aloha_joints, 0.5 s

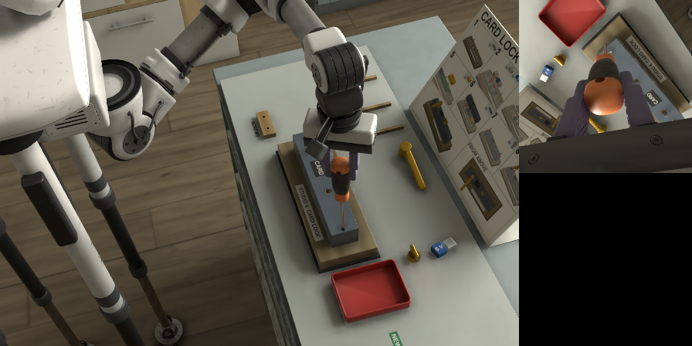R joints -30 112 72 110 63 96 -146, 600 -226 1137, 0 -4 -100, -87 49 -3, 31. Torso joints 666. Base. Camera 374 -911 2013, 8 64 -77, 97 -24 -10
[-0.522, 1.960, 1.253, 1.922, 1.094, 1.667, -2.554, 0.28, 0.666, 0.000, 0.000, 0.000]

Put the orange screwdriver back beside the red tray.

[-0.456, 1.697, 1.137, 2.072, 1.279, 1.574, -1.672, 0.21, 0.666, 0.000, 0.000, 0.000]
